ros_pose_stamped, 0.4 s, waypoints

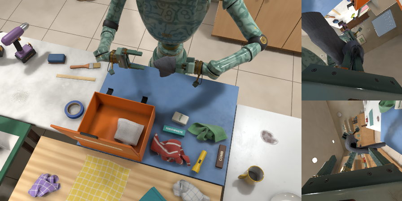R 422 -70 306, 0 100 7, 0 7 -100, 100. L 421 77 324, 0 -99 -12, 69 -9 72, 9. Base. Camera 1177 200 1368, -46 -14 -88, -25 97 -2
right_pose: {position: {x: 0.4218, y: -0.0702, z: 0.3057}, orientation: {x: -0.682, y: 0.000, z: 0.002, w: 0.731}}
right_gripper: {position: 0.1003}
left_pose: {position: {x: 0.4215, y: 0.0765, z: 0.3235}, orientation: {x: 0.695, y: 0.281, z: -0.245, w: 0.615}}
left_gripper: {position: 0.0090}
base: {forward: 0.0000, left: 0.0000, turn_left: 0.000}

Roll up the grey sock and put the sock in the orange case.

right_pose: {position: {x: 0.4218, y: -0.0703, z: 0.3056}, orientation: {x: -0.682, y: 0.000, z: 0.002, w: 0.731}}
left_pose: {position: {x: 0.4223, y: 0.0759, z: 0.3229}, orientation: {x: 0.621, y: 0.418, z: -0.368, w: 0.552}}
left_gripper: {position: 0.0070}
base: {forward: -0.0002, left: -0.0001, turn_left: 0.000}
